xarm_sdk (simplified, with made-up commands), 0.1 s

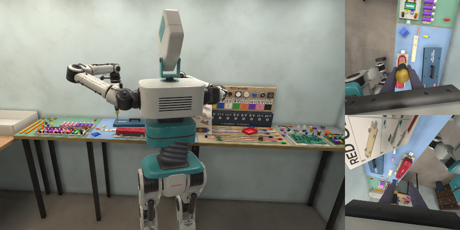R 400 18 242, 0 68 -73, -100 0 0, 44. L 429 287 228, 0 0 -100, 100 -3 0, 35. Base. Camera -1049 264 712, 91 -23 -35, -24 -97 2
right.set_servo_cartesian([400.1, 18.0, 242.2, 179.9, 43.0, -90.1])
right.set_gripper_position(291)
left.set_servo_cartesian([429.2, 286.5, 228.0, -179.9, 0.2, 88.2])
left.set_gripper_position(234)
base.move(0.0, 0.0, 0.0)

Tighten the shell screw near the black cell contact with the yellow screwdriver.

right.set_servo_cartesian([400.1, 18.0, 242.0, 180.0, 42.9, -90.1])
left.set_servo_cartesian([429.6, 286.8, 222.1, -179.8, 0.3, 89.8])
left.set_gripper_position(9)
